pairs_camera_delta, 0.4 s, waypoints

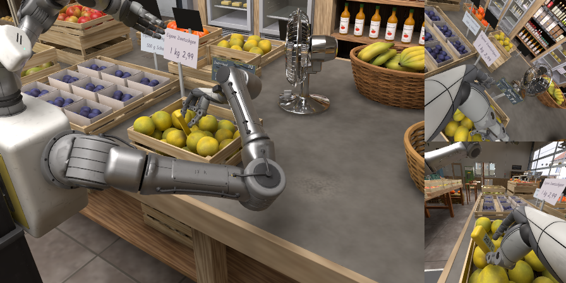R -80 -72 1333, -54 78 31, -52 -60 61, 18, tips 15 26 134, 16 72 135, 7 49 68, -11 46 60. L -155 -355 1273, 91 40 13, 11 9 -99, 104, tips 9 10 133, 25 -112 135, 6 -113 135, -11 -113 131. Camera 792, -6 -85 -52

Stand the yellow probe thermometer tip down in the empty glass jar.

R: position x=-1 y=+0 z=+0 rotation rx=-0.2 ry=+0.3 rz=+0.0 grip=+19 thumb thumb_x=-2 thumb_y=-13 thumb_z=+0 index index_x=+0 index_y=+15 index_z=+0 middle middle_x=+0 middle_y=-1 middle_z=+11 ring ring_x=+0 ring_y=-2 ring_z=+9 | L: position x=+0 y=+0 z=+0
